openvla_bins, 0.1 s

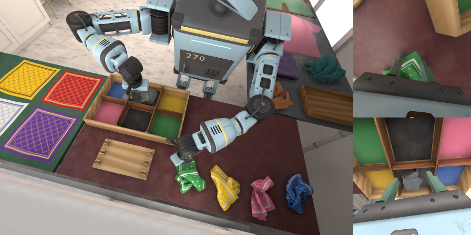R -187 -106 804, -5 40 92, -100 -9 -2, 72. L 21 215 782, -9 51 86, 81 -47 36, 42. Base. Camera 793, 9 -51 -86

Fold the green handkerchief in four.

128 128 128 128 128 128 166 128 129 129 128 128 128 98 128 128 128
